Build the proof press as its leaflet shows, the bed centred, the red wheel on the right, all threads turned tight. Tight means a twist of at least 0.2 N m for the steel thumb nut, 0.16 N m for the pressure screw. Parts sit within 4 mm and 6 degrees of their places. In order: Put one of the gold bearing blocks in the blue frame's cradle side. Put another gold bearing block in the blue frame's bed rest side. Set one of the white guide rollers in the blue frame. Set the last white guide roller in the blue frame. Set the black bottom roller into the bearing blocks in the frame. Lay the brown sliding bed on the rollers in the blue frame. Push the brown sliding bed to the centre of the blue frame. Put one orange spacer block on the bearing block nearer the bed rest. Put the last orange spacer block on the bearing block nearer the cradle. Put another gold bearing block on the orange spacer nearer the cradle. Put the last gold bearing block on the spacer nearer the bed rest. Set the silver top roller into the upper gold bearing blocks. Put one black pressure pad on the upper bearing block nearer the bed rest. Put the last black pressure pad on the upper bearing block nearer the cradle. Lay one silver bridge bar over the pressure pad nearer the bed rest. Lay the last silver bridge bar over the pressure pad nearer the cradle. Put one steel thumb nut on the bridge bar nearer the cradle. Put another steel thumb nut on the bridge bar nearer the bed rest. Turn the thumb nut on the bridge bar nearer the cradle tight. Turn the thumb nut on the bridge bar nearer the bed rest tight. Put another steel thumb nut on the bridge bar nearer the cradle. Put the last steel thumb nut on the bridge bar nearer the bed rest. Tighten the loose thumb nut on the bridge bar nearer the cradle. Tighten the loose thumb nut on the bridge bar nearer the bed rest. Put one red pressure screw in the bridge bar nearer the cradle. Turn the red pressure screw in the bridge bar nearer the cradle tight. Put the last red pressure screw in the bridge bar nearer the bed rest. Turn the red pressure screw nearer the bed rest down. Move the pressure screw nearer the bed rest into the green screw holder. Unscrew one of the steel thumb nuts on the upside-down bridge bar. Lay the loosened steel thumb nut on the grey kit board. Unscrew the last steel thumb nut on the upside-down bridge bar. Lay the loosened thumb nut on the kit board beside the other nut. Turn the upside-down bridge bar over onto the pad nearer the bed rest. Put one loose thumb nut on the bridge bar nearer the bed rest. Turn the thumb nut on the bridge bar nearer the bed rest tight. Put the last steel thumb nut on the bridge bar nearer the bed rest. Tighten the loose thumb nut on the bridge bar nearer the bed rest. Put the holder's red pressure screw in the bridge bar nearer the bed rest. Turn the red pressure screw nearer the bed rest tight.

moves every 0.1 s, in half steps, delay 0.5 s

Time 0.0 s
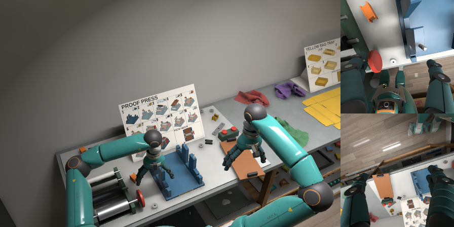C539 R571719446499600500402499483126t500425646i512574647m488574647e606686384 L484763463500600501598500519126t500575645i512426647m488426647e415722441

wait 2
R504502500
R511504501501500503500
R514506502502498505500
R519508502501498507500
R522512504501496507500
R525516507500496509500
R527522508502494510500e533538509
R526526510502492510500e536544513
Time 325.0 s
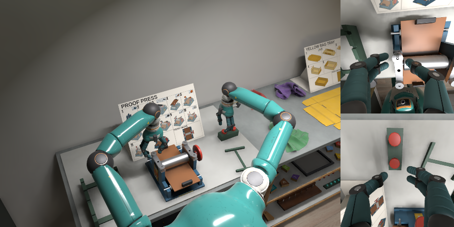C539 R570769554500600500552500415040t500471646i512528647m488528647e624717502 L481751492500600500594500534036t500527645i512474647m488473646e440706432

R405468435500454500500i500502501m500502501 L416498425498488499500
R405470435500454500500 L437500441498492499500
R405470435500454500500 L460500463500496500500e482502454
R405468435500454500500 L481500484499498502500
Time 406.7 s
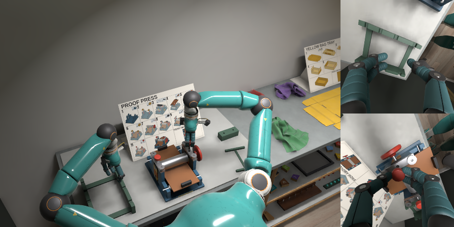C539 R523746501500600500496500400019t500482645i512518646m488518646e597699505 L443750456501600500571499430042t500530646i512471646m488471646e410712393

R500508500500534500500
R502506501500562500500e503490493
R502504501500576500500
R501502498502578501500t500520491i500484494m500482492
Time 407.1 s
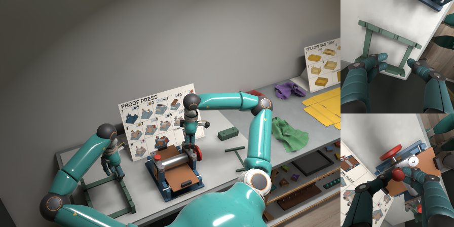C539 R523749501500600500495500400019t500482645i512518646m488518646e597700506 L443750456501600500571499430042t500530646i512471646m488471646e410712393

R501502498502578501500t500523490i500482493m500480491
R502504501499572502500t500525488i500480492m500478490
R500502500499546502500t500527487i500479491m500477490
hold
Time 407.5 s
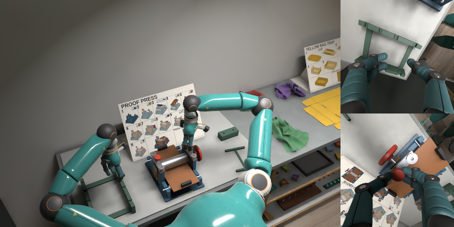C539 R523751501500600500464500407019t500482645i512518646m488518646e598699505 L443750456501600500571499430042t500530646i512471646m488471646e410712393

R500500500t500526487
hold
R502494501t500524489i500481492m500479491
R503462504t500518493i500486495m500483494
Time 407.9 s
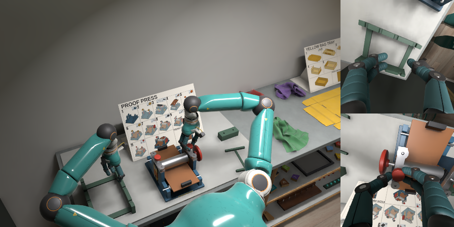C539 R523752501500600500421500439019t500482645i512518646m488518646e598698504 L443750456501600500571499430042t500530646i512471646m488471646e410712393

R512434512e504480486
R539446543m500483493e530494488
R567476574t500519492e552516493
R580502589
R582516589
